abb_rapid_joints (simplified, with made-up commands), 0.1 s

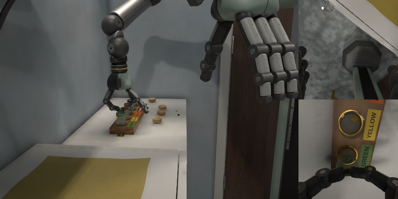R joints 57 65 -89 99 -63 -17 -39, 420 -387 76, 0 0 -100, -93 36 0, 5, tips 0 -14 129, 23 94 136, 0 9 131, -23 93 137. L joints 107 47 -114 124 -75 4 -105, 433 219 290, 0 0 -100, 0 -100 0, 126, tips 0 76 145, 23 -74 147, 0 -74 147, -23 -74 147. Torso joints 855. Base. Camera 711 522 360, -40 -88 -25, -91 41 -2
T_ROB_R: MoveAbsJ [56.9,65.3,-88.6,99.3,-63.1,-17.4,-39.3], v10, fine, tool0;
T_ROB_R: g_MoveTo 5.3;
T_ROB_R: Set_thumb [0.0,-14.0,128.6];
T_ROB_R: Set_index [23.0,94.0,136.5];
T_ROB_R: Set_middle [0.0,9.0,131.2];
T_ROB_R: Set_ring [-23.0,93.0,136.8];
T_ROB_L: MoveAbsJ [107.3,47.2,-113.7,124.1,-74.5,3.6,-105.0], v10, fine, tool0;
T_ROB_L: g_MoveTo 126.1;
T_ROB_L: Set_thumb [0.0,75.7,144.9];
T_ROB_L: Set_index [23.0,-74.1,146.5];
T_ROB_L: Set_middle [0.0,-74.1,146.5];
T_ROB_L: Set_ring [-23.0,-74.1,146.5];
Set_torso [854.7];
Set_base [0.0,0.0,0.0];

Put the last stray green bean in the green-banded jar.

T_ROB_R: MoveAbsJ [56.8,65.2,-88.6,99.0,-62.8,-17.5,-39.4], v20, fine, tool0;
T_ROB_R: g_MoveTo 4.4;
T_ROB_R: Set_index [23.0,94.8,136.1];
T_ROB_R: Set_ring [-23.0,92.1,136.7];
Set_base [0.1,0.0,0.0];
